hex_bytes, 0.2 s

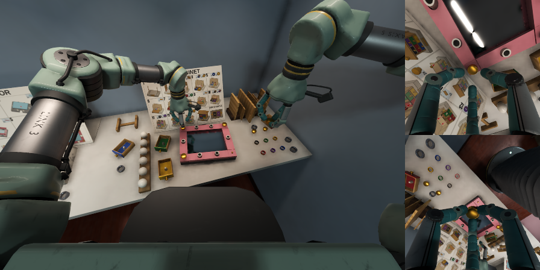R 226 312 327, -1 100 -2, -88 -2 -48, 21, tips 0 -19 145, 16 10 144, -15 9 144. L -101 478 487, 0 100 0, 13 0 -99, 36, tips 0 26 146, 22 -13 147, -22 -13 146. Base. Head 0 50. Camera 1378, 0 77 64, 100 0 0

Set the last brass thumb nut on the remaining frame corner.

7B58588AE80380F644F5C8008008008008008008008008007FE8058007FE7FE7EDBF7800800800800800800800800800800800800800800
